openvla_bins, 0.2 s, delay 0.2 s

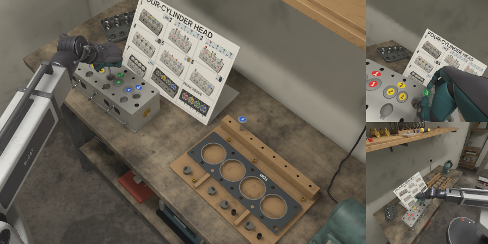R -244 -187 1492, -6 46 89, 77 -55 34, 5, tips 18 29 104, 19 64 104, 7 34 77, -8 30 70, -18 31 62. Base. Camera 1274, 0 -58 -81

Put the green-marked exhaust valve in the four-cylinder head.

129 138 142 128 128 128 8 128 128 128 128 128 128 128 128 128 128 128 128 128 128 128 128 128 128
